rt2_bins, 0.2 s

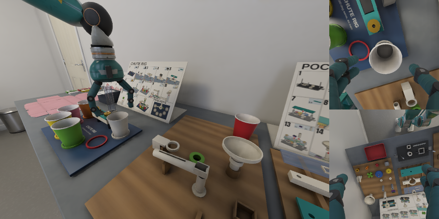R 285 -332 370, 0 0 -100, 0 100 0, 126, tips 0 -75 146, 12 74 147, -12 74 147. L 292 433 125, 1 1 -100, 98 -20 1, 89, tips 0 54 146, 12 -53 147, -12 -53 147. Base. Head 46 24. Camera 172 66 269, 64 66 -41, 72 -70 0

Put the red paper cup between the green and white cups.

0 128 128 128 128 128 128 0 128 128 128 128 128 128 128 128 128 160 96 129 128 128 145 74 128 128 128 128 128 128 128 128 128 128 128 128 128 128
